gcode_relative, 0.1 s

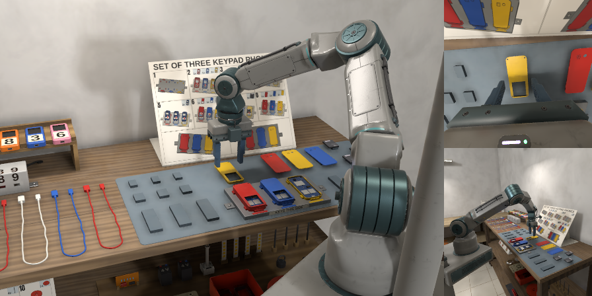R 568 -213 43, 0 -1 -100, -47 -88 0, 57. Base. Camera -242 778 716, 58 -68 -44, -76 -65 2

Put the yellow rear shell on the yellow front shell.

G91 G1 X-0.3 Y0.3 Z-5.0 A-0.1 B0.2 C0.3 S56.5
